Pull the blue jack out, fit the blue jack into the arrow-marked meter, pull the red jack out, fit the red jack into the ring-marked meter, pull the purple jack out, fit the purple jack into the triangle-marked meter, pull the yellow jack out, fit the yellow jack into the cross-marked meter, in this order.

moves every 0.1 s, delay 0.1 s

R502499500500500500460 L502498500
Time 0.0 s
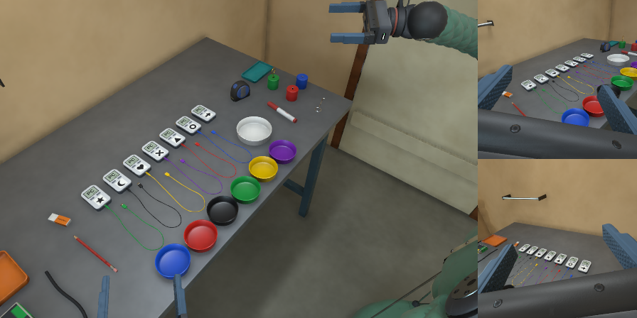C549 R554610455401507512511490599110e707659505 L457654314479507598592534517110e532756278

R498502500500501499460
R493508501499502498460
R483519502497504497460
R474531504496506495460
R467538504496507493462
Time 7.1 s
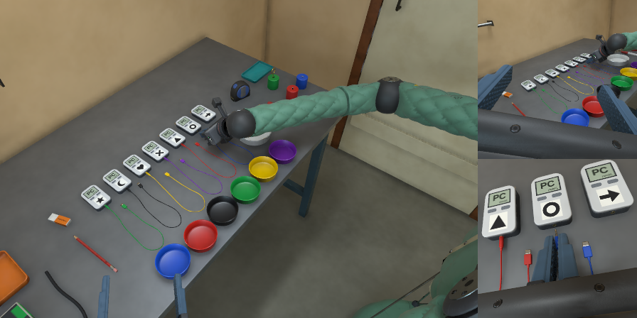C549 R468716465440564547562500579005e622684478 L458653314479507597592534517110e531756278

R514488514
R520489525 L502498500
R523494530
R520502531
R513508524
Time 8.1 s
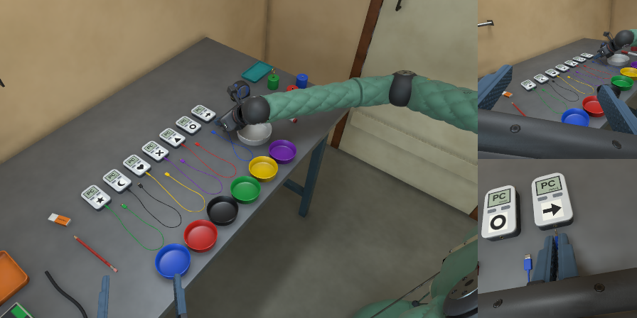C549 R478717481440565547562500579005e634684486 L457654314479507598592534517110e531756278

R500498501
R498499502
R497498503
R497498503
R497498504
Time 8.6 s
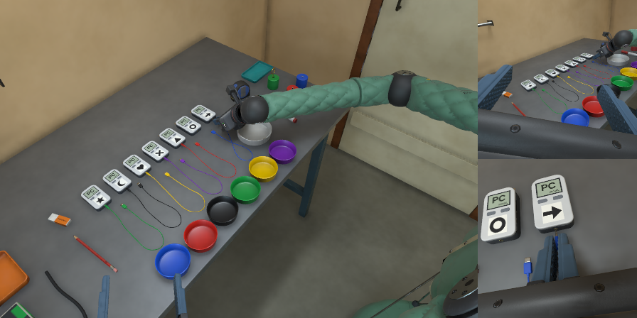C549 R477717483440565547562500579005e633683485 L457654314479507597592534517110e532756278

R496498505
R494499506
R494499506
R495499506
hold
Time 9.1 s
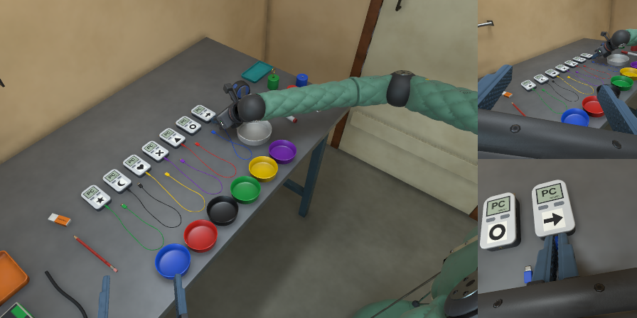C549 R475717484441565547562500579005e632683485 L457654314479507597592534517110e532756278

R500498501
R502498500
R503498499
hold
hold
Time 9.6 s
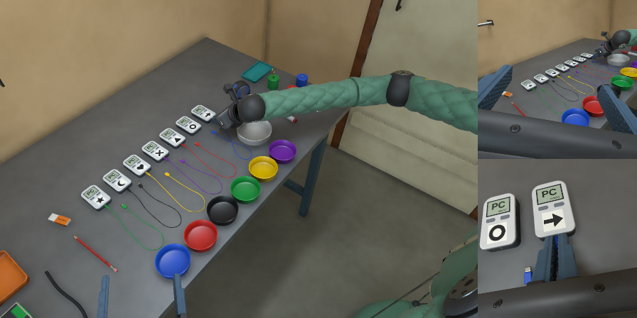C549 R475717484440564547562500579005e632683485 L457654314479507597592534517110e531756278

R502498499500500500515
hold
hold
hold
R502494499
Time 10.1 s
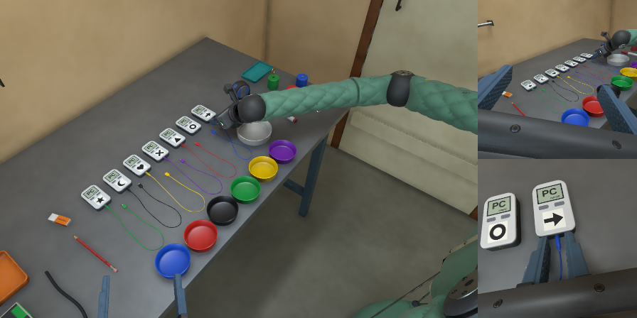C549 R475717484440564547562500579020e632683485 L457654314479507597592534517110e531756278

R504487498
R501482492
R494481482501500502500
R483484471502500503500
R474491463503500504500
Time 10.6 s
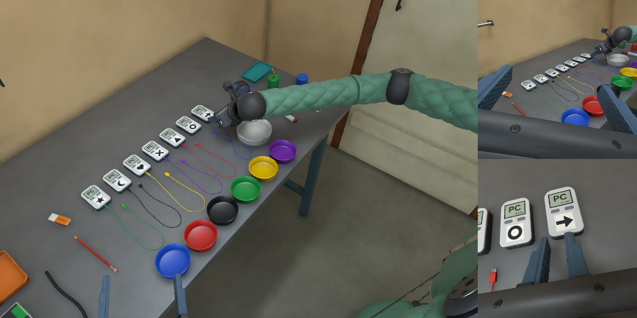C549 R473710477439562548562500579020e629681484 L458653314479507597592534517110e532756278

R467496458503500504500
R466498456503500504500
R469497460503500504500
R472498463503500505500
R478503474503500504500
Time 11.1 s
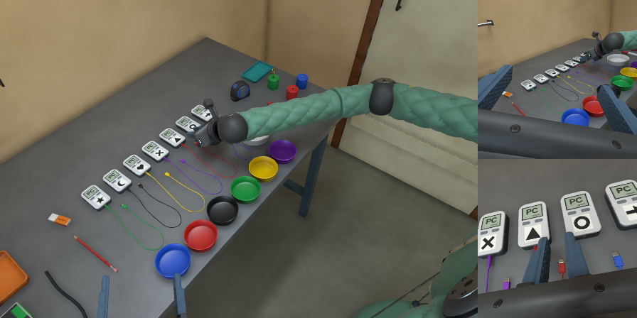C549 R456709457435555551562500578020e611682471 L457654314479507598592534517110e531756278

R486512487
R493516498
R497514503
R499508501
hold
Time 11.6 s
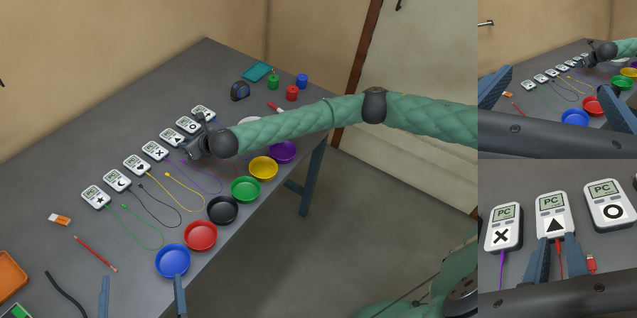C549 R451716454434554552562500579020e608685466 L457654314479507597592534517110e531756278

hold
hold
R501498501
R501498501500500500480
R501498500
hold
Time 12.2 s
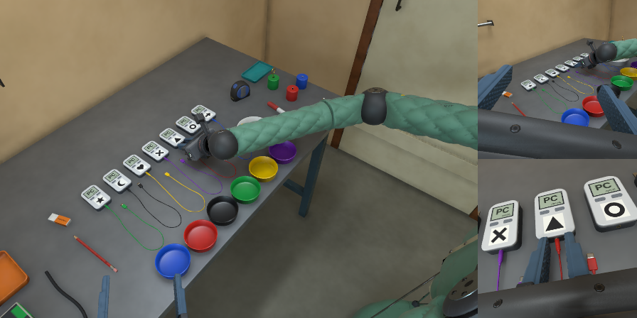C549 R451716454434554552562500579020e607686466 L457654314479507597592534517110e531756278

hold
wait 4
R504498498
R507498495
R511497492
R513497491
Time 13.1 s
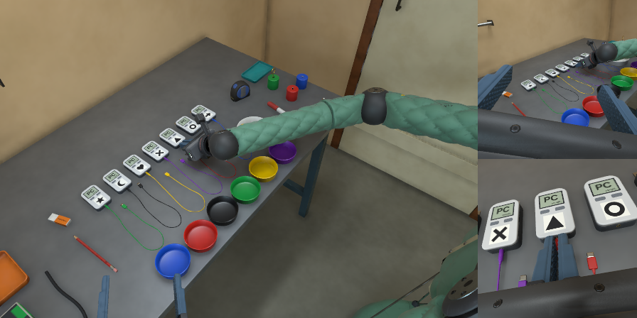C549 R452716453433553552562500579005e609686467 L457654314479507597592534517110e531756278

R511496492
R509496496
R511492503
R515488513
R520488525
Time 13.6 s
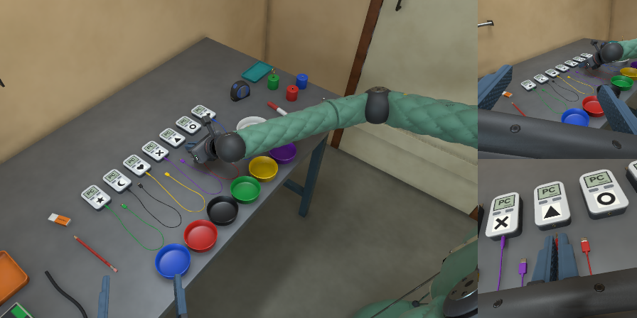C549 R457714451434554552562500579005e613686470 L457654314479507598592534517110e531756278

R522493533
R519501531
R513508524
R508510515
R504507508
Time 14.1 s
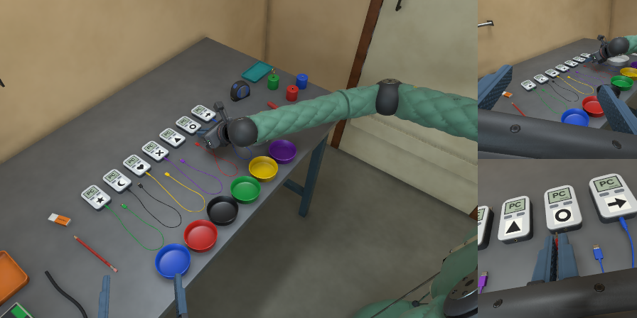C549 R466715465434554552562500579005e622686478 L457653314479507597592534517110e531756278

R502502503
hold
hold
hold
R500498501
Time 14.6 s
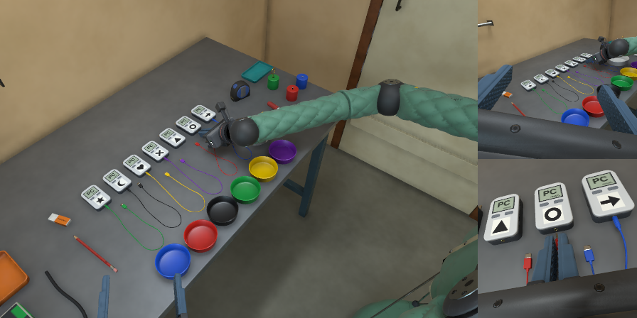C549 R466716467434554552562500579005e623686478 L457654314479507598592534517110e531756278

R499499502
R498499503
R497498503
R496498504
R495498505
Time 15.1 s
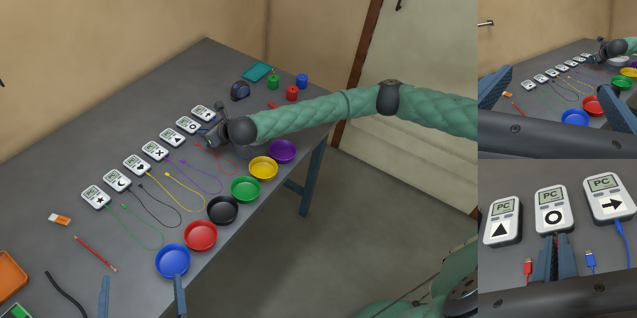C549 R464716468434554552562500579005e622686477 L457654314479507597592534517110e532756278

R494498506
R494498506
R495499506
R498499503
R500498501
R502498500
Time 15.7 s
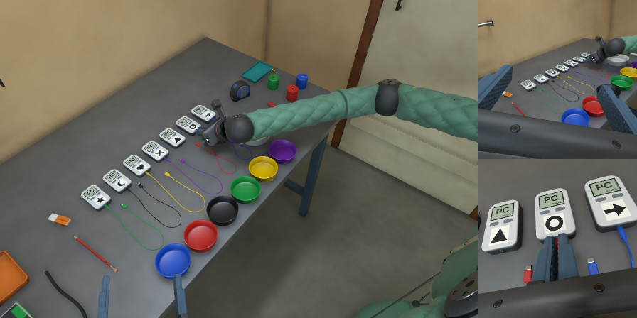C549 R463716469434554552562500579005e621685477 L457654314479507597592534517110e532756278

R502498499
hold
hold
hold
R502498499500500500515
hold
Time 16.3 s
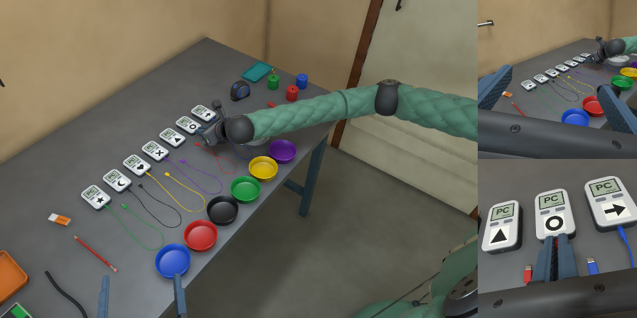C549 R463716469434554552562500579005e621686477 L457654314479507597592534517110e531756278

hold
hold
R502497500
R503491499
R503484496
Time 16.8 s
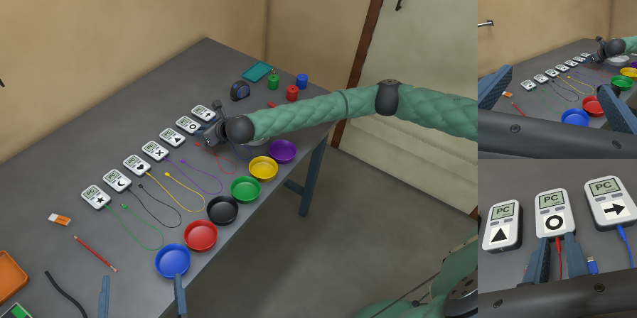C549 R463716469434554552562500579020e621685477 L457654314479507597592534517110e532756278

R498480487
R490481477
R479487466
R471494461
R467498457
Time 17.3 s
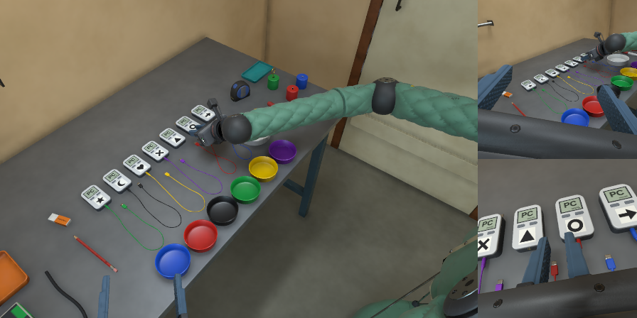C549 R457709458434554552562500579020e611682470 L457654314479507597592534517110e532756278

R468498457500500501500
R472498461
R475501467
R482508480
R489516493
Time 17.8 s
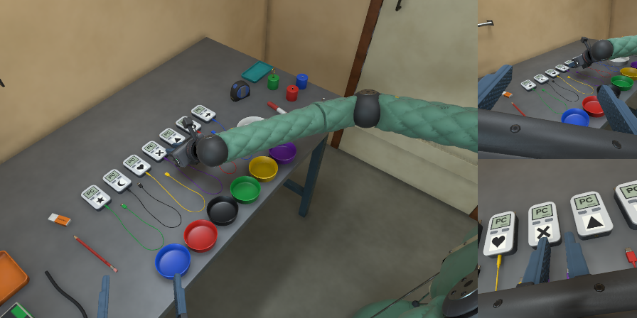C549 R442710439433553552562500579020e596682455 L457654314479507597592534517110e531756278

R496516501
R498510501
R500504500
hold
hold
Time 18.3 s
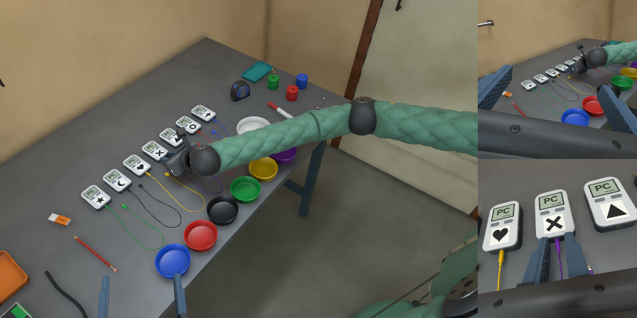C549 R439716438433553552562500579020e595685453 L457654314479507597592534517110e531756277

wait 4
R502498501
hold
hold
hold
R501498500500500500480
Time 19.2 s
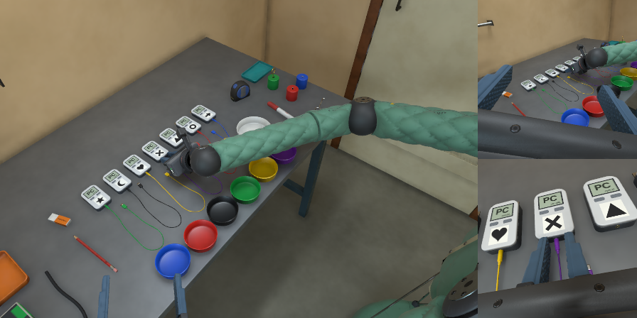C549 R439716438433553552562500579020e595685453 L457654314479507597592534517110e531756278

hold
hold
hold
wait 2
R505498498
R508498496
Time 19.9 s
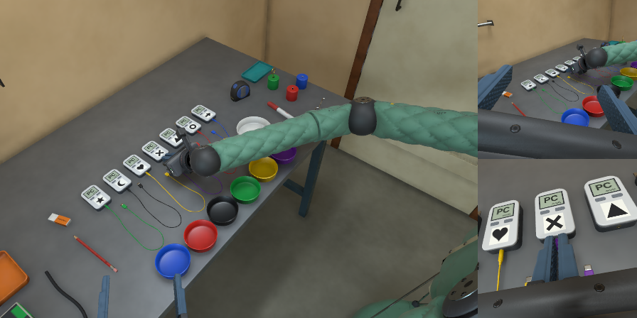C549 R439716438433553552561501579005e595685454 L457654314479507597592534517110e531756278

R511498493
R514497491
R512496493
R509496496
R510492504
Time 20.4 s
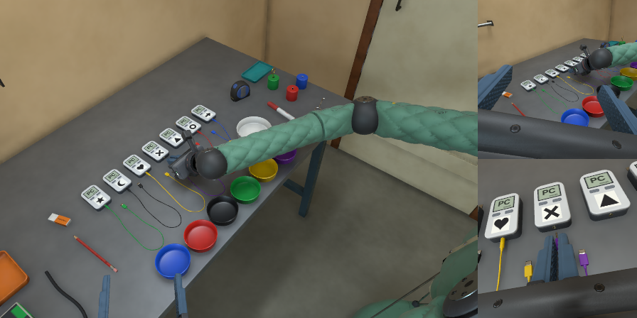C549 R444716435433553552562500579005e598686456 L458653314479507598592534517110e531756278

R514487512
R519488524
R523494531
R519502530
R514507525
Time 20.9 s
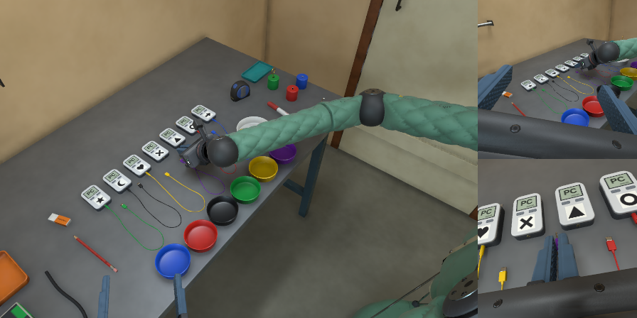C549 R452712445433553552562500579005e605685464 L458653314479507597592534517110e531756278

R507509514
R504507508
hold
hold
R501498500
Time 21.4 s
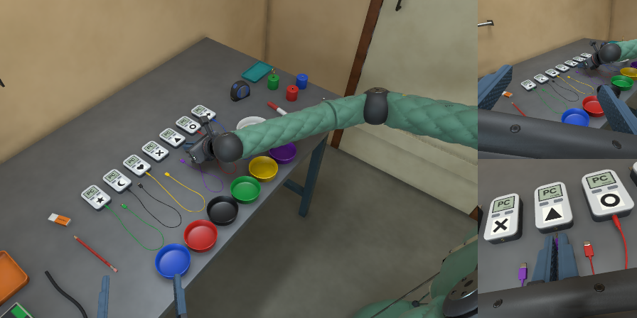C549 R454716451433553552562500579005e609686467 L457654314479507598592534517110e531756278

hold
R501498500
hold
R501498499
R501498498
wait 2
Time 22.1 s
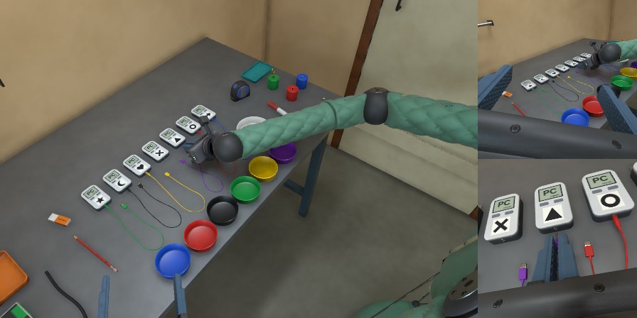C549 R454716451433553552562500579005e609686467 L457654314479507597592534517110e532756278

R501498500
hold
R500498501
R499498502
R499497503
R498497504
R497498504
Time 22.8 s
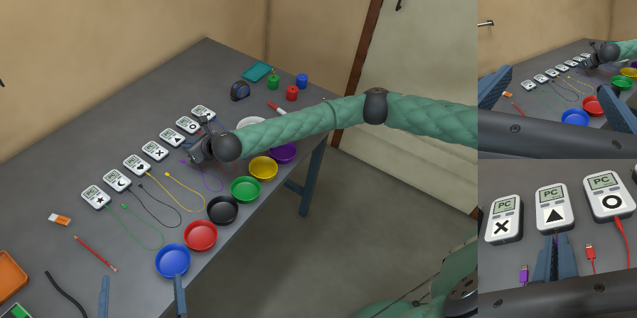C549 R453716452433553552562500579005e609686467 L457654314479507597592534517110e531756277

R496499504
R495498505
R494498506
R494499506
hold
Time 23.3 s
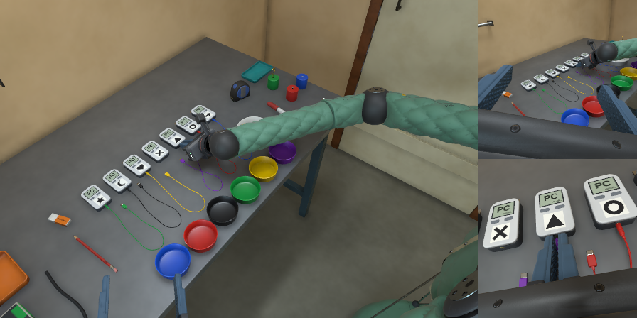C549 R451716453434554552562500579005e607685466 L458653314479507597592534517110e532756277

R498498503
R502498500
R503498499
hold
hold
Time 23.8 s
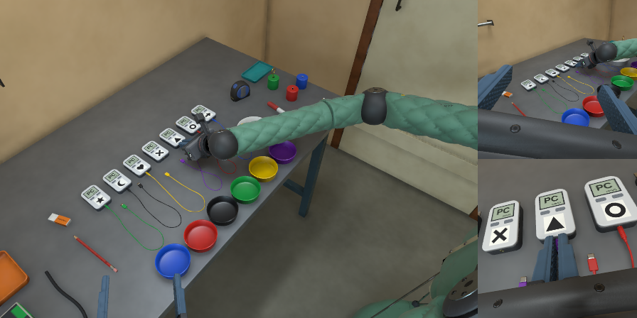C549 R451716454433553552562500579005e608686466 L457654314479507597592534517110e531756278

R502498499500500500515
hold
hold
hold
R502494499
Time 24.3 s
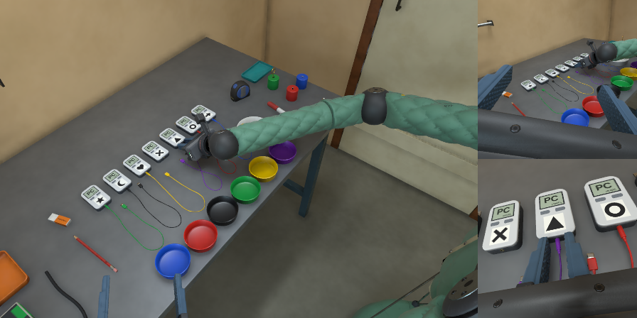C549 R451716454433553552562500579020e608686466 L457653314479507597592534517110e531756277

R504487497
R501481491
R495480482
R484484471
R474491463
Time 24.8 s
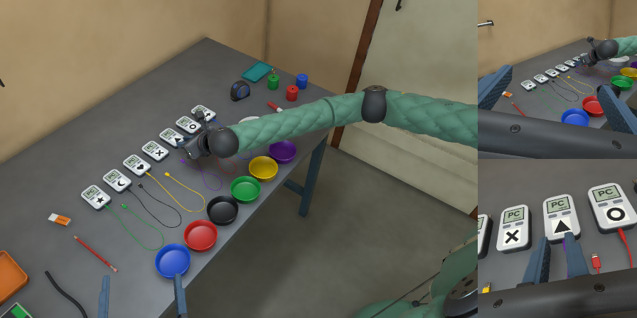C549 R450710448433553552561500579020e603682464 L458653314479507597592534517110e532756277

R468497458
R466498456
R469498459
R473498463501500501500
R479504474
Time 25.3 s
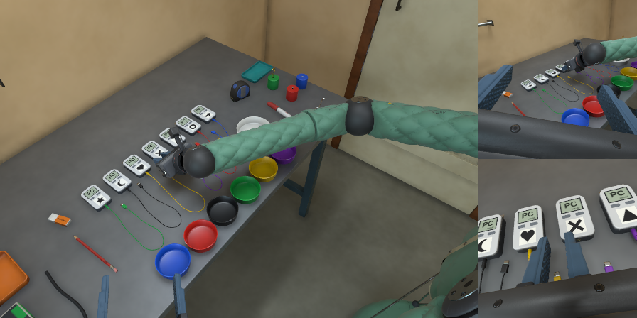C549 R433709428433553552562500579020e586680444 L457654314479507598592534517110e531756278

R486513487
R493517498
R497514502500500500500
R499507502
hold
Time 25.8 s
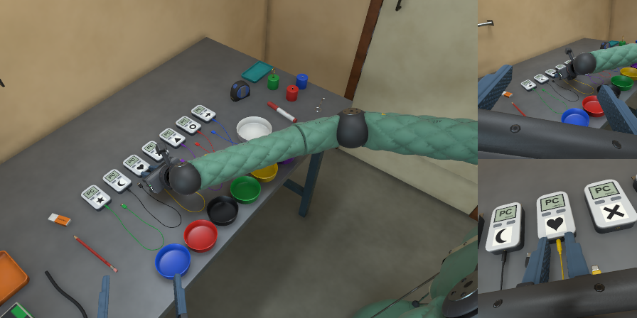C549 R427716423433553553562500579020e583682437 L457654314479507597592534517110e531756277

hold
R502498500
hold
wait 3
R502498501
hold
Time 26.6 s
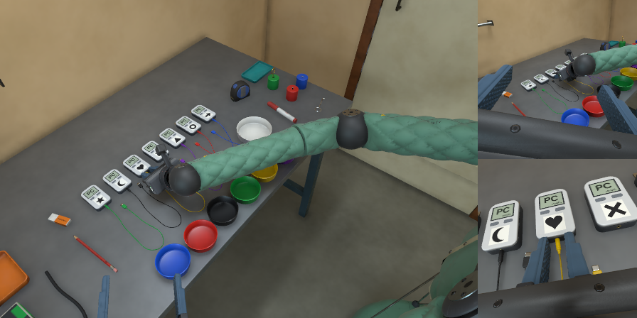C549 R427716423433553553562500579020e583683437 L457654314479507597592534517110e531756277

hold
hold
R501498499500500500480
hold
hold
hold
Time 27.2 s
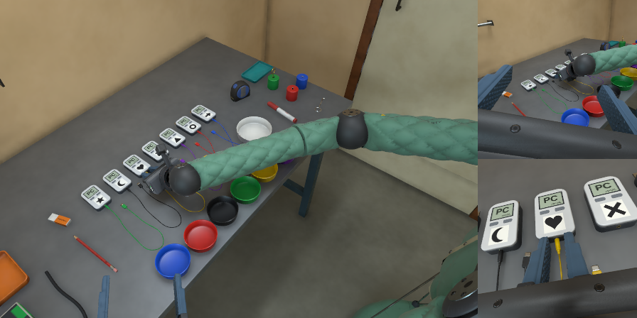C549 R427716423433553553562500579005e583683437 L457654314479507597592534517110e531756277

hold
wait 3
R504497498
R507497496
R511497493
R514497491
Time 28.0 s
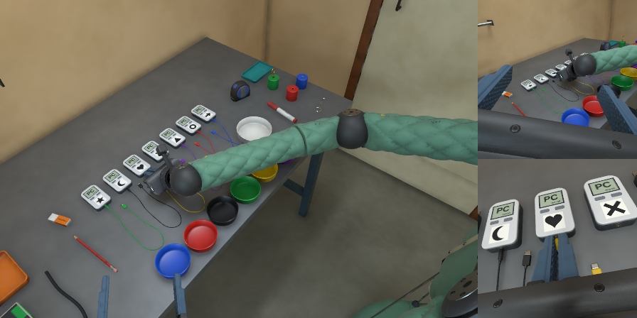C549 R428716422433553552562500579005e584683439 L457654314479507597592534517110e531756277

R512496492
R509495495
R511491503
R514488513
R519489525
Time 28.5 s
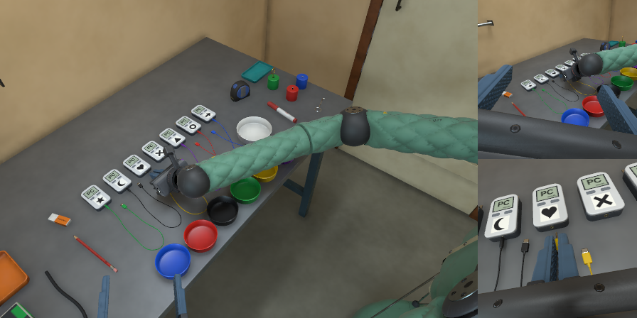C549 R434714421433553553562500579005e586684442 L457654314479507598592534517110e531756278

R522494531
R520502531
R513508523
R507509514
R504507508
